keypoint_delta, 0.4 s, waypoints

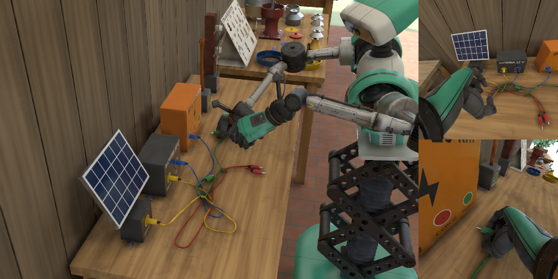R 37 990 1605, -41 91 2, 3 -1 100, 2, tips 18 34 106, 20 58 108, 7 44 66, -10 40 59, -21 40 53. L 107 729 1156, -7 91 42, 98 -1 20, 15, tips 17 -26 107, 17 -68 108, 7 -44 74, -10 -40 66, -22 -39 60. Base. Camera 1807, 0 53 85, 100 0 0

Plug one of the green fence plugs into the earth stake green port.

R500478500500500504499500495t500505498i500493497m500501497r500501498l500501498 L500500500505500501496500499t500500500i500500500m500500500r500500500l500500500 B500500500
